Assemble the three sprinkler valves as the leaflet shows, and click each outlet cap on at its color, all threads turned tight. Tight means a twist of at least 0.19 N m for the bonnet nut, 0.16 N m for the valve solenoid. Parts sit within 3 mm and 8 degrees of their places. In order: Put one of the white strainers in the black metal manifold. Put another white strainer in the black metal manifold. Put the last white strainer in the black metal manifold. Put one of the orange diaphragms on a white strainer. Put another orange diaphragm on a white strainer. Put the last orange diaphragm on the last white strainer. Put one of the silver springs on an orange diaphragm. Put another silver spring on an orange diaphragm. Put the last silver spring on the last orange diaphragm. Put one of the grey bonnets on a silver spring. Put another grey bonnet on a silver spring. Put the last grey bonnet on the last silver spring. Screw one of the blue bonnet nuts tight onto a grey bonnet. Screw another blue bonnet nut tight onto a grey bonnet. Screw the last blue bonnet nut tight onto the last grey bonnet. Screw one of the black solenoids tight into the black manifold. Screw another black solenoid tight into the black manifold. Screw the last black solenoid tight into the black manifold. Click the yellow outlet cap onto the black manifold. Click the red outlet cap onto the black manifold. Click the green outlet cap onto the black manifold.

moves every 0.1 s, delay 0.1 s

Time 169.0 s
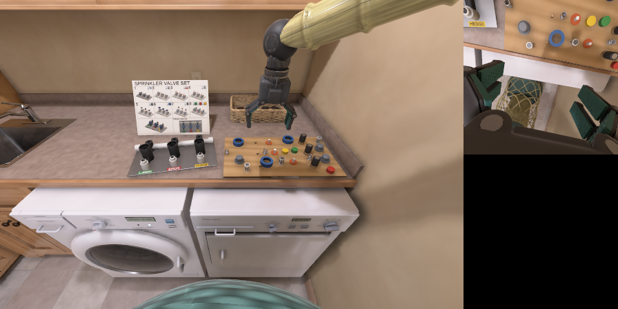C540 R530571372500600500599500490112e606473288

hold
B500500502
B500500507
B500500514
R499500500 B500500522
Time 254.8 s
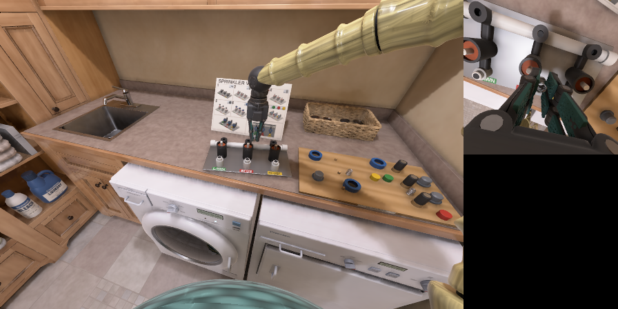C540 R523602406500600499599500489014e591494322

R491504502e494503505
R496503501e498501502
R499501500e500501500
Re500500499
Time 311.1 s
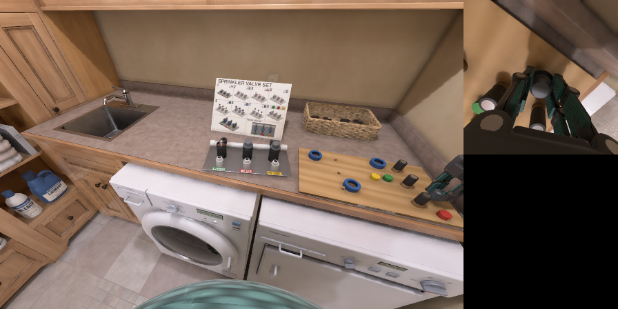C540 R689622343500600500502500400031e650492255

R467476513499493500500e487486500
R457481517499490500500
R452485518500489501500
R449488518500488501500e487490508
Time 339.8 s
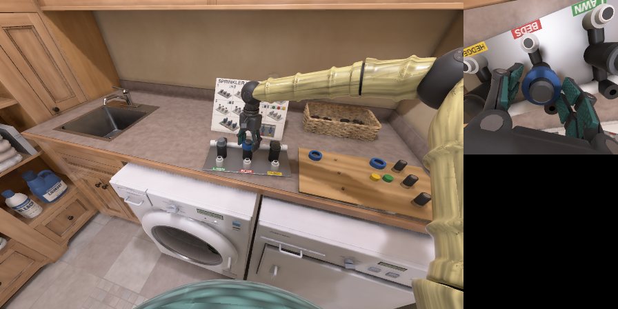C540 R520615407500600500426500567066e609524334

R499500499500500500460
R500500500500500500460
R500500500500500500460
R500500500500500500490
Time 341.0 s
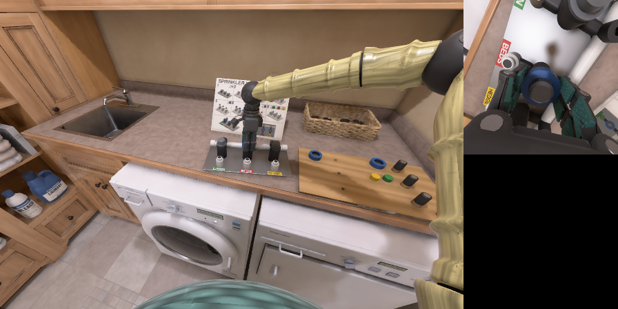C540 R520615407500600500505500600055e604516332

R500501500499553499500e483480495
R500501500499553499500
R500501500499553499500e479480494
R500501500499553499500
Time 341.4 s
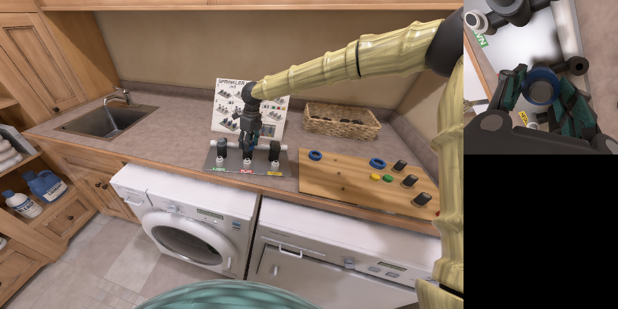C540 R520615407500600501581500558055e595505329

R500501500499554499500e476480494
R500501500499554499500
R500501500499553500500e472481494
R500501500499553499500
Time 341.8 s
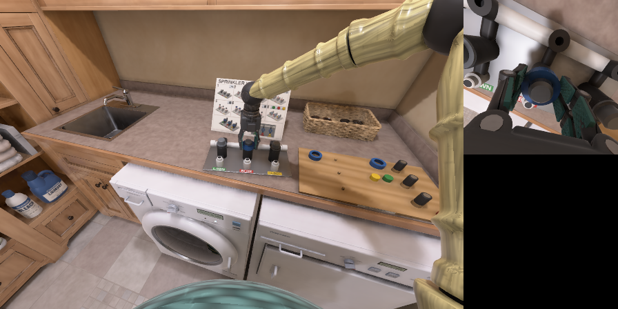C540 R520615407500600500600500491055e587498327

R500501500499553499500e468482493
R500501500499553499500
R500502500499553499500e465485492
R500502500499553499500
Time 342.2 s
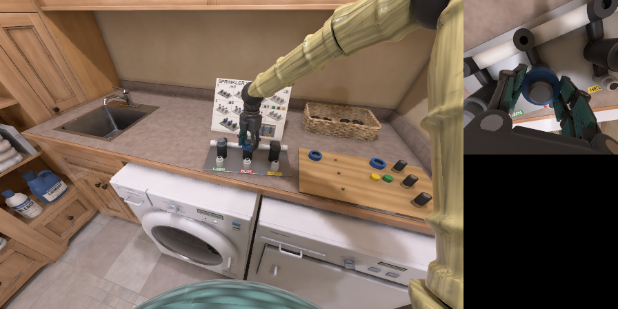C540 R520615407499600500563501422055e574490324

R500502500499553499500e460487492
R500502500499553499500e459489492
R500502500499553498500e458492493
R500502500498553499500
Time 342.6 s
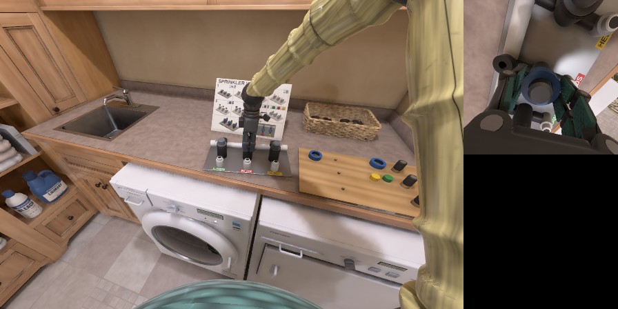C540 R520615407499600501488501401055e558484320

R500502500498553499500
R500502500498553499500e456499493
R499502500498549499500
R499502500499537500500
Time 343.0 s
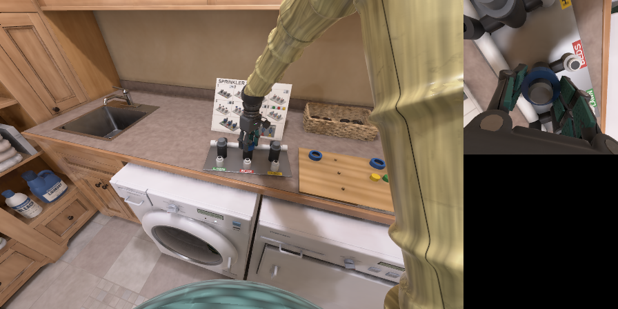C540 R520615407500600501420500439055e540482316

R499502500499524500500e484503499
R500502500499511500500
hold
hold
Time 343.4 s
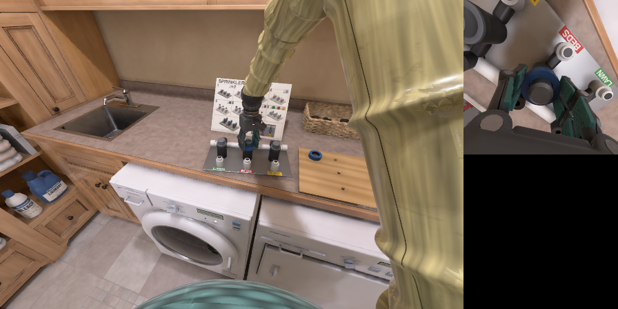C540 R520615407500600501406500466055e531482314

R499502500499499500511
hold
hold
R500500499
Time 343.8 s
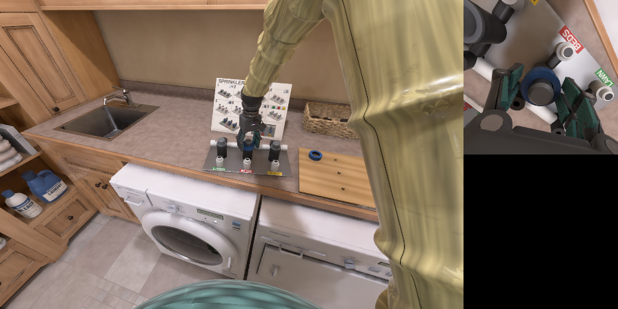C540 R520616407500600500406500466066e531482314

R500499499500496500500
R500500500500486500500
R500500500500473500500
R500500499500459501500
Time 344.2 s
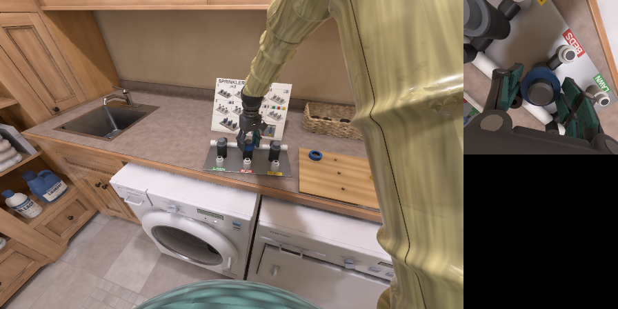C540 R520616407501600500415500447066e535482315

R500500499500451501500e541501508
R500500500500448501500
R500499501500447500500e542505509
R499499500500447500500
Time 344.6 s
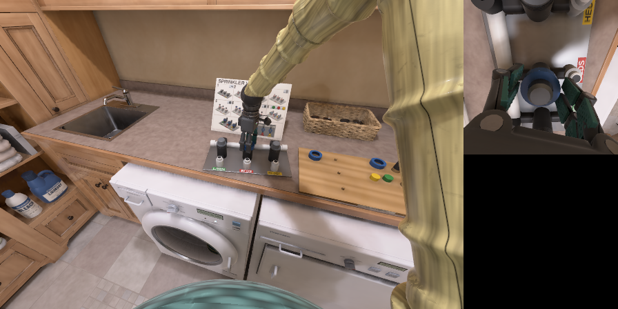C540 R520616407500600500476500403066e552483319

R500499500500448501500
R500500499500448501500e540512509
R500500500500448501500
R500500500500448500500e537516509
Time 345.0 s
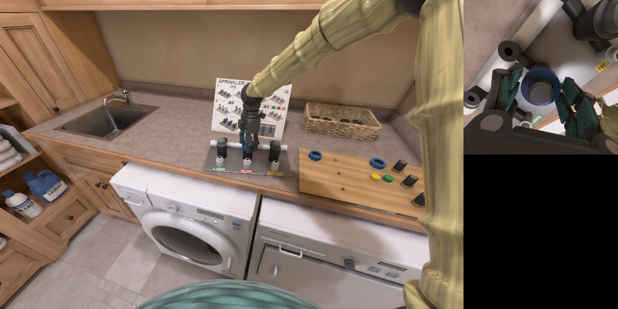C540 R520616407500600500552500415066e569488323

R500500500500447500500
R500500500500447501500
R500500500500448501500e533520508
R500500500500448500500
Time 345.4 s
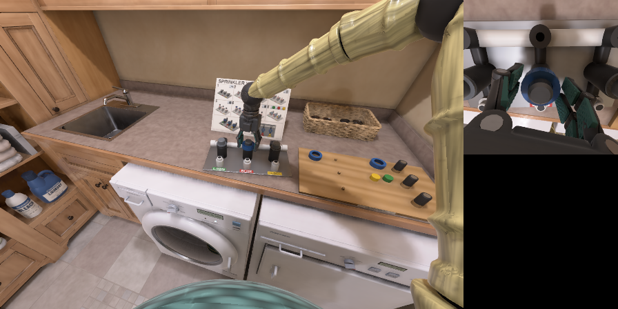C540 R520616407500600500595500469066e580494325

R500500500500448500500e528521508
R499500499500447501500
R500500499500447501500e525522507
R500500500500448500500
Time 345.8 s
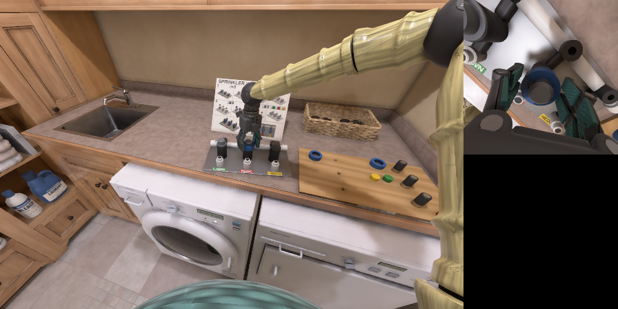C540 R520616407500600500589500546066e592503329

R500500500500448500500e520522506
R499500500500447501500
R500500500500447501500e517522506
R500500500500448500500
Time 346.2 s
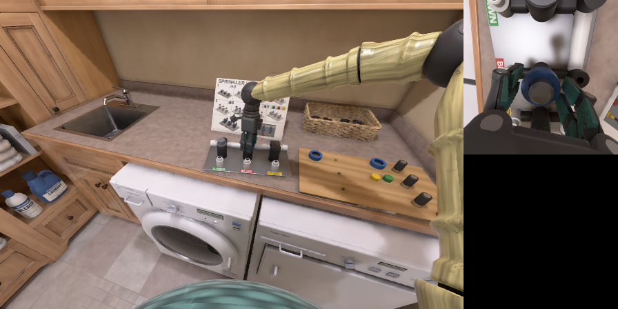C540 R520616407500600500520500598066e603514332

R499500500500448500500e513520505
R499500500500447501500
R500501500500452501500e512518504
R500500500501463500500
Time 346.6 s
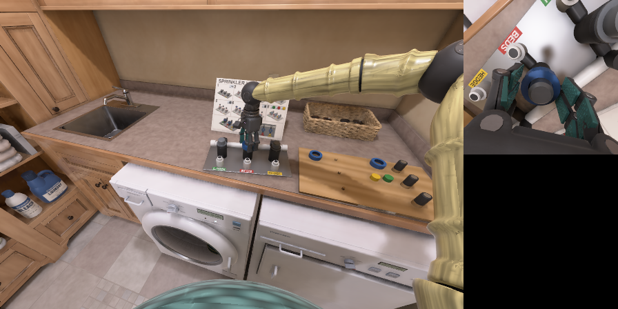C540 R520616407500600500446500584066e608522334

R500500499500476500500
R499499499500489500500
hold
hold
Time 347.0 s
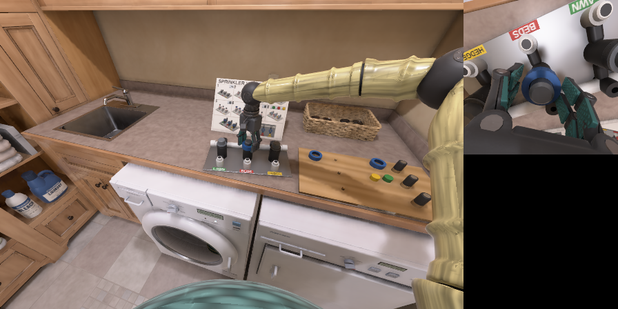C540 R520616407500600500429500570066e609524334

R500500500500500500460
R499500500500500500460
R499500500500500500460
R500500499500500500490
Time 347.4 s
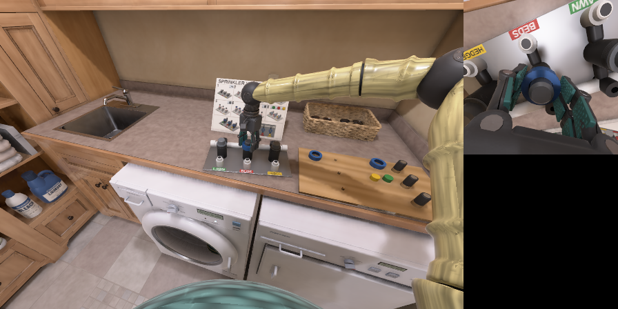C540 R520616407500600500429500570055e609524334

R500500499500505500490
R500500499500515500490e498498500
R500500499500527500500
R499500499500540500500e492488498
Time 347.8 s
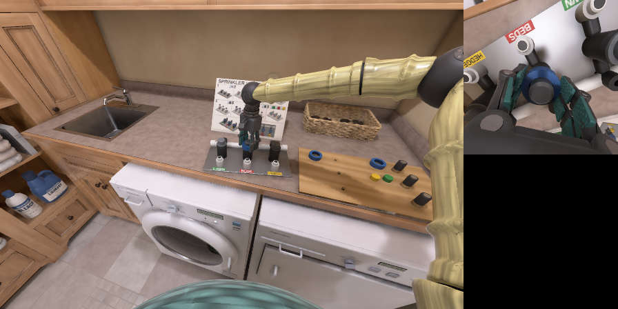C540 R520616407500600500441500580055e609523334

R499501500500549499500
R499501500499552499500e487483496
R499501500499552500500
R499501500499552499500e485482496
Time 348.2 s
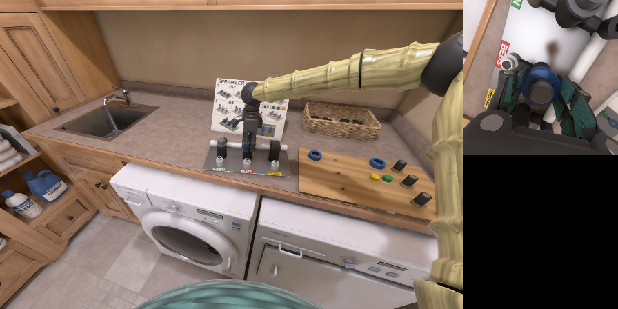C540 R520616407500600500509500600055e605517333

R499501500499552499500
R499501500499552500500e482480495
R499501500499552500500e481481495
R499501501499552500500
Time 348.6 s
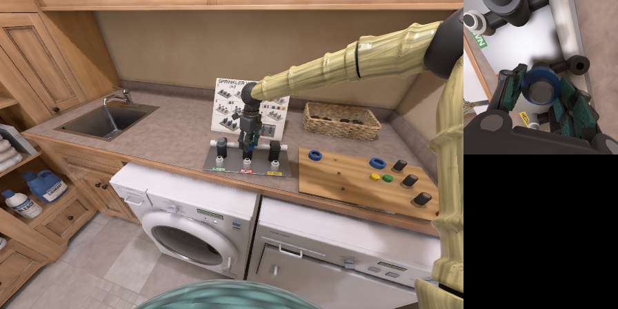C540 R520616407500600500576500564055e598508330

R499501501499553500500e477481494
R499501501499553500500
R500501501500552500500e475481494
R500501501500552499500
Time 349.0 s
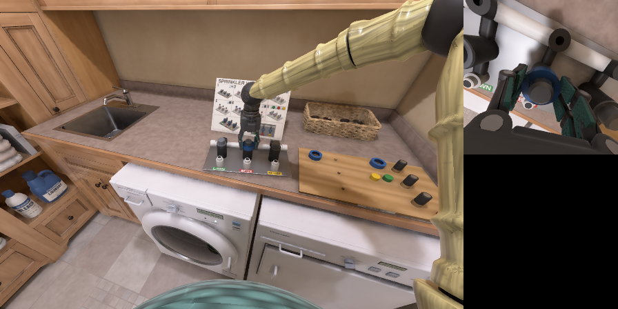C540 R520616407500600500600500491055e587499328

R500501501500552499500e470482493
R500502500500552499500
R501502500500552499500
R501502500499552499500e463485492
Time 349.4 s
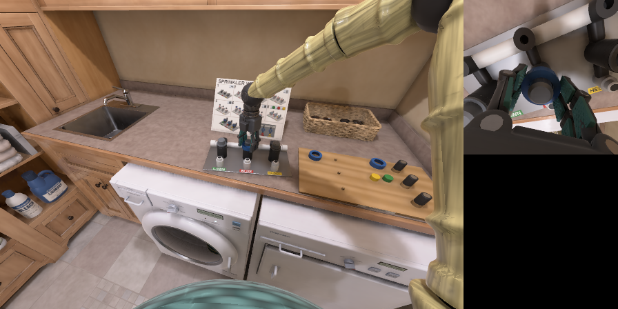C540 R520616407499600500564500423055e575491324

R501502500499553499500
R501502500499552499500e461489492
R501502500499552499500
R501502500499552499500e460493493
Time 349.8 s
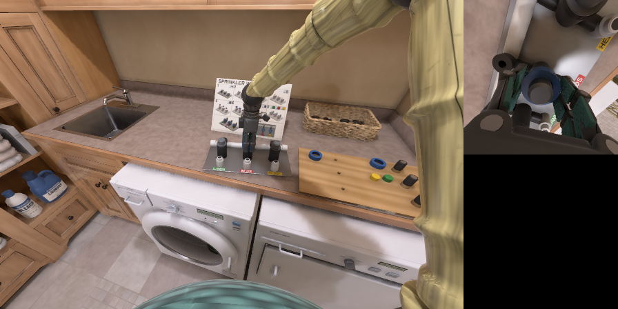C540 R520616407499600501491501400055e560485320

R501502500498552499500
R501503499498552499500e458498494
R500502499498548499500
R500502499498537499500
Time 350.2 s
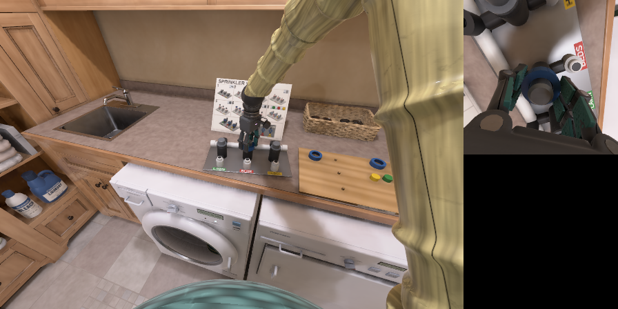C540 R520616407500600501418500442055e538482316

R500502499499523499500e482503499
R500502499499511500500
hold
hold
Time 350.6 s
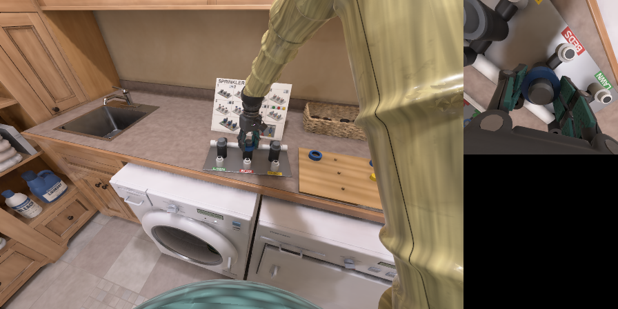C540 R520616407500600501408500462055e534482315

R500502499499499500511
hold
hold
hold
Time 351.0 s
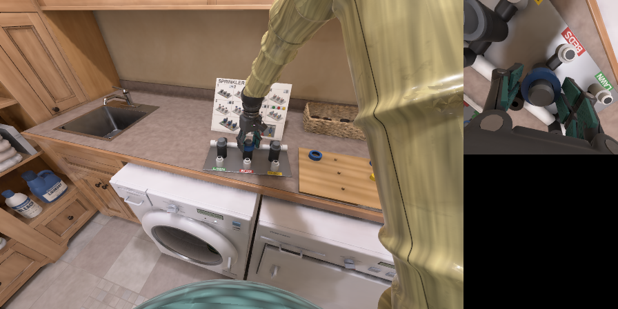C540 R520616407500600500408500462066e534482315

R499500500500496500500
R499500500500486500500
R500500500500474500500
R501499500500462500500
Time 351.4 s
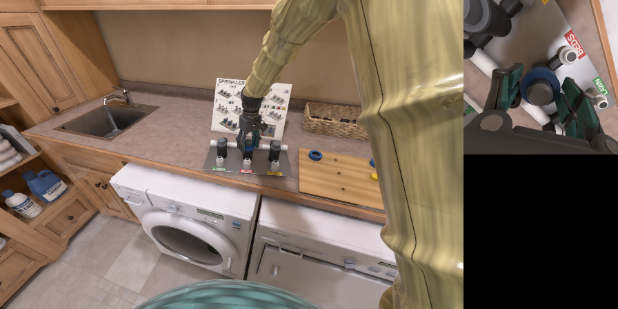C540 R520617407500600500418500443066e538482316

R500499499500454500500e536502507
R500499500500451501500
R500500500500451501500
R500500500500451501500e538508509
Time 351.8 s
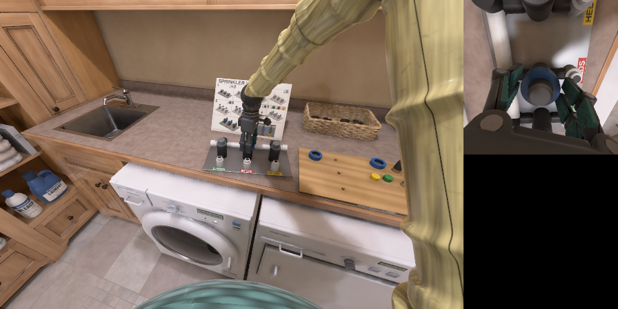C540 R520616407500600500475500403066e553484319

R499500500500451500500
R500500500500451500500e537512509
R500500500500451501500
R500500500500450501500
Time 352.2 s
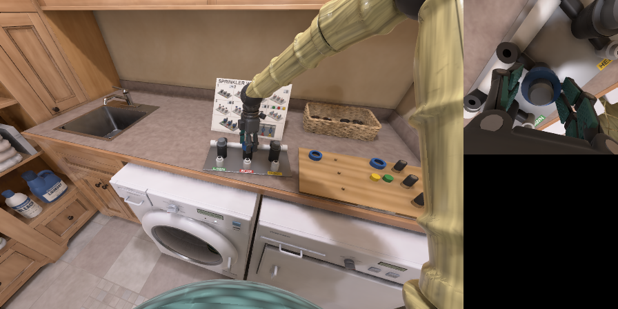C540 R520616407500600500539500408066e565487322

R500500500500450500500e533516508
R499500499500451500500
R500500500500456501500
R500500500500466501500e522514506
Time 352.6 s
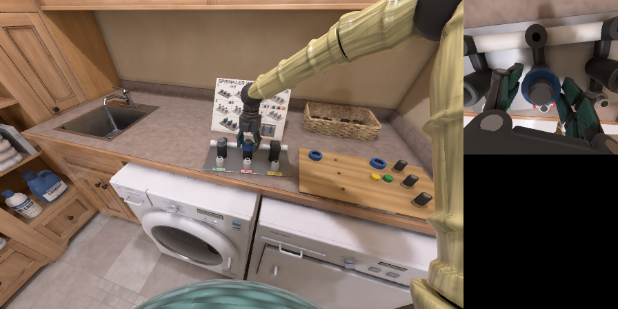C540 R520616407500600500591500459066e579494326

R500499500500477500500
hold
R499500500500498500500
R500500499500500500460
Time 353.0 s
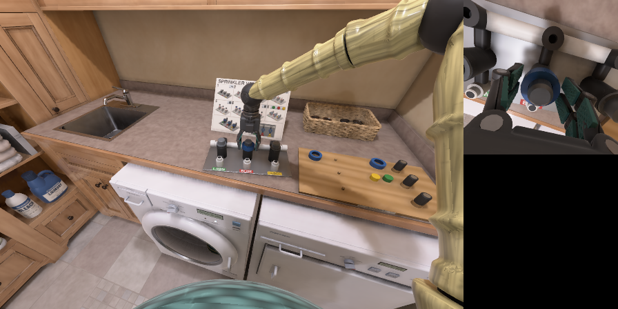C540 R520617407500600500599500486066e586498327

R500500499500500500460
R500500500500500500460
R500500500500500500490
R500500500500501500490
R500500500500509500490
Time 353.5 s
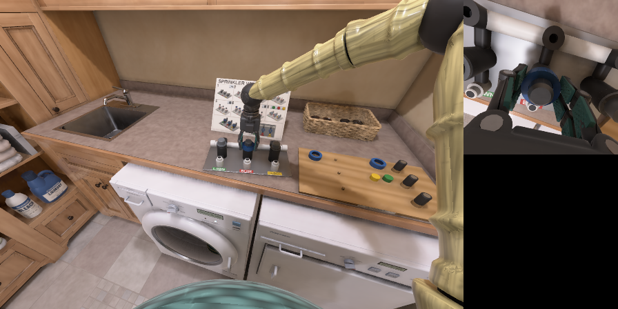C540 R520617407500600500599500486055e586498327

R500500500500519500500
R500500500500532500500e483489496
R500500500500543500500
R500500500500549500500e471484493
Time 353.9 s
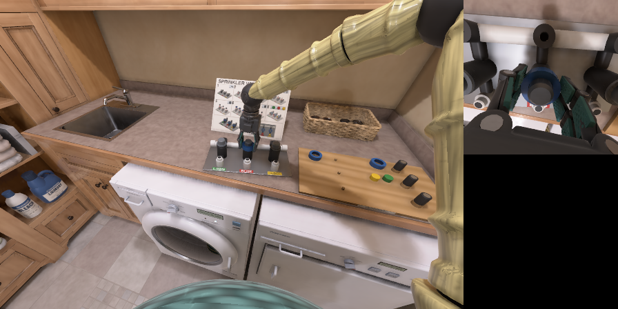C540 R520617407500600500591500459055e581495326

R500500500500550499500
R500500500500550499500e466486492
R500500500500549499500
R500501500499549499500
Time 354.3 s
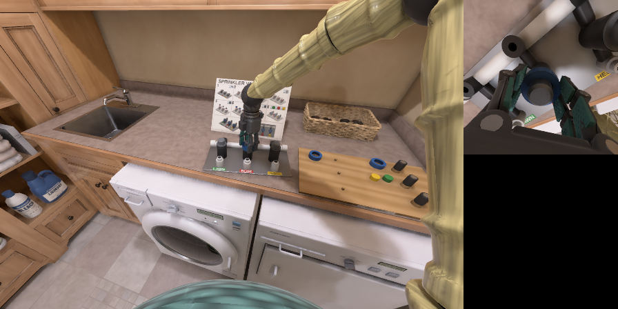C540 R520617407499600500540500408055e568488323

R500501500499550499500e462490493
R500501500499550499500
R500501500499549499500e461495493
R500501500498549499500
